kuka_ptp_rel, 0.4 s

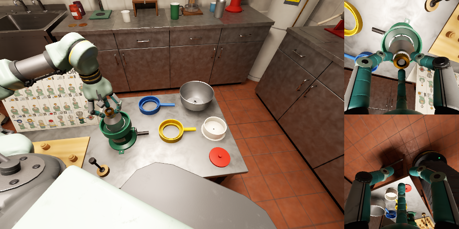R joints 112 59 -104 90 -118 116 18, 501 -401 1070, 0 0 -100, -89 45 0, 37, tips 0 -27 147, 23 13 146, -23 13 146. L joints 56 82 -50 125 -132 121 169, 343 417 983, 0 0 -100, -98 18 0, 42, tips 0 29 147, 25 -14 147, -25 -14 146. Torso joints 383. Base. Head 24 50. Camera 95 31 1413, 59 26 -77, 40 -92 0

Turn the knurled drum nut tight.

R: GRIP(37.5)
L: PTP_REL {A1 0.34, A2 -0.01, A3 -0.41, A4 -0.11, A5 0.05, A6 0.00, A7 -4.38}
L: GRIP(29.8)
L: SET_thumb({thumb_x 0.0, thumb_y -6.6, thumb_z 0.0})
L: SET_index({index_x -6.3, index_y 3.9, index_z 0.0})
L: SET_middle({middle_x 4.8, middle_y 2.7, middle_z 0.1})
